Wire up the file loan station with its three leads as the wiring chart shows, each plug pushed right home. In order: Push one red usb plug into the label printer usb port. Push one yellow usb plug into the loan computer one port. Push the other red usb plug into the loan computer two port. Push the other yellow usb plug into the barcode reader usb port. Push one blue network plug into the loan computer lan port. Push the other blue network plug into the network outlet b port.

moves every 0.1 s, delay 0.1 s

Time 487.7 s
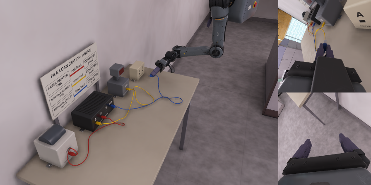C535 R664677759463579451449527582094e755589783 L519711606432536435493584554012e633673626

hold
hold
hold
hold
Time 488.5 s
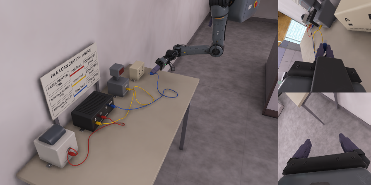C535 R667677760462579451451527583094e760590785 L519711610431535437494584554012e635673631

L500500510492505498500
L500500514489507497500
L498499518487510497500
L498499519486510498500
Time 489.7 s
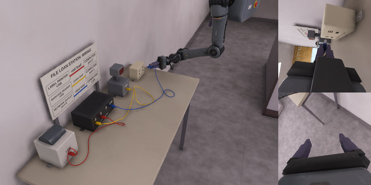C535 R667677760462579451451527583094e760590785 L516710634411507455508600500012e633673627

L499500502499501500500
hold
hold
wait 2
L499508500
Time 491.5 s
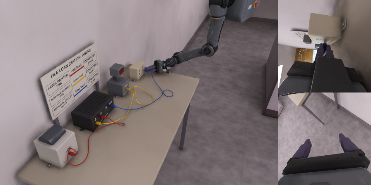C535 R667677760462579451451527583094e760590785 L510720637410507457508600498012e623674634

L495498503501502502500
L494497504501502502500
L493497504502502502500
L493497504
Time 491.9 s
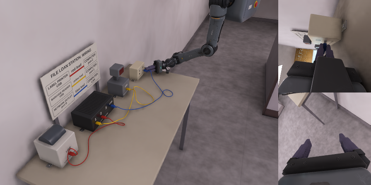C535 R667677760462579451451527583094e760590785 L509720638410506458507600498012e622674634

hold
hold
L492497505
L490497506
L489497506501502502500
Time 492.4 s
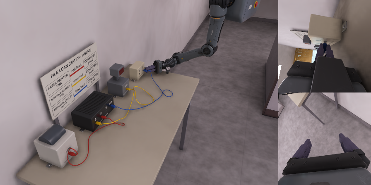C535 R667677760462579451451527583094e760590785 L508720638409506458507600499012e622674634

L488496507
L486496508
L485495508501503502500
L483495509
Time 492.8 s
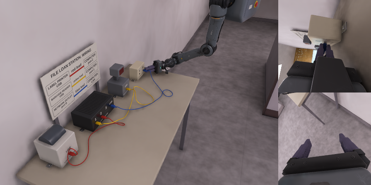C535 R668677760462579451451527583094e760590785 L508720638410505457506600499012e621674636

L482494510501504502500
L482494510
L483493510502504502500
hold
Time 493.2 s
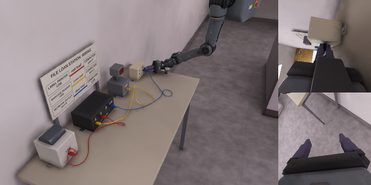C535 R668677760462579451451527583094e760590785 L507720639409504458505600499012e619674636

L483494510
L485494509501504501500
L487494508
L487494508500503501500
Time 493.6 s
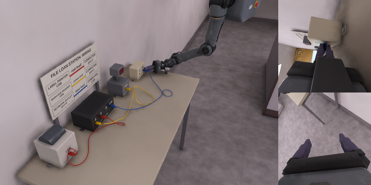C535 R668677760462579451451527583094e760590785 L507720639409504458505600500012e619674636

hold
hold
hold
L494497504501502501500
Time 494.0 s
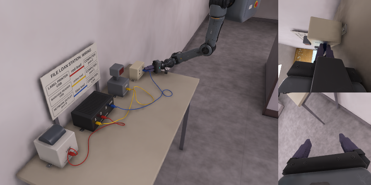C535 R668677760462579451451527583094e760590785 L507720639409505458505600500012e620674636

L500499500500500500516
L501500500
L501500500
hold
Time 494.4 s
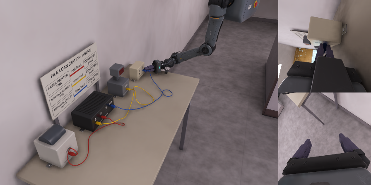C535 R667677760462579451451527583094e760590785 L507720639410505457505600500012e620674636

hold
hold
L501500500
L506499503
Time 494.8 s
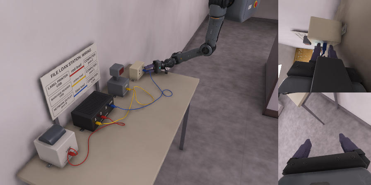C535 R667677760462579451451527583094e760590785 L507720639409505458505600500028e621674636

L513497507
L520493509
L523487509
L522476506
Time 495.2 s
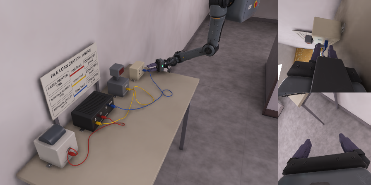C535 R667677760462579451451527583094e760590785 L514718642409505458506600500028e626674635

L521466502
L521460497
L523458493
L526459491
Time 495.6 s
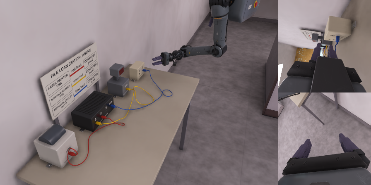C535 R667677760462578451451527583094e760590785 L523703642409505458506600500028e637673628

L528461491
L530462490
L531463489
L531464489
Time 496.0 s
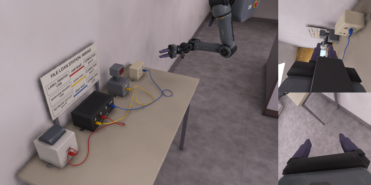C535 R667677760462578451451527583094e760590785 L536685637409505458506600500028e650668619

L530466489
L523473492
L514482495
L506491498
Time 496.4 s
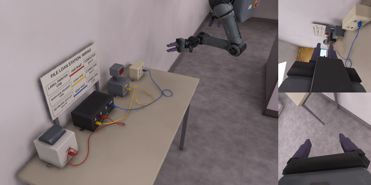C535 R667677760462578451451527583094e760590785 L548672633409505458506600500028e662662611

L501497499
hold
hold
hold
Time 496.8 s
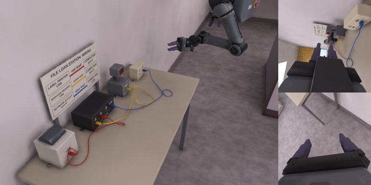C535 R667677760462579451451527583094e760590785 L549671633409505458505600500028e663661610

hold
hold
hold
hold
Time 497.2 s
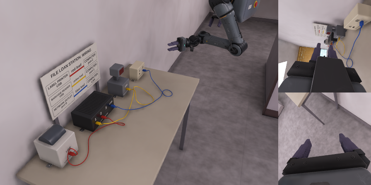C535 R667677760462579451451527583094e760590785 L549671633409505458505600500028e663661610

done
